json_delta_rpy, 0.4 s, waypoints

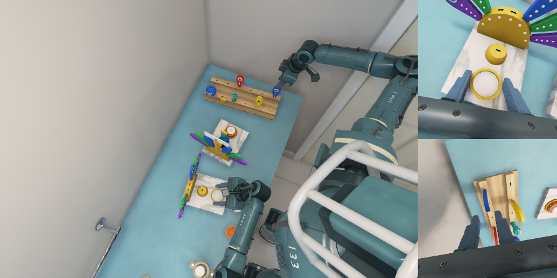R 303 -573 147, 27 4 -96, -7 100 2, 27. L 357 -75 32, 65 19 -74, 29 -96 0, 56. Base. Camera 253 124 1163, 19 -32 -93, -91 -42 -4

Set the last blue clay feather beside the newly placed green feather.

{"right": {"position": {"x": 0.8, "y": -1.8, "z": -6.0}, "rotation": {"roll": -0.2, "pitch": 0.2, "yaw": 0.0}}, "left": {"position": {"x": -0.1, "y": 4.6, "z": -13.9}, "rotation": {"roll": 0.2, "pitch": 1.7, "yaw": 0.1}, "grip": 0.43}, "base": {"forward": 0.1, "left": 0.0, "turn_left": 0.0}}
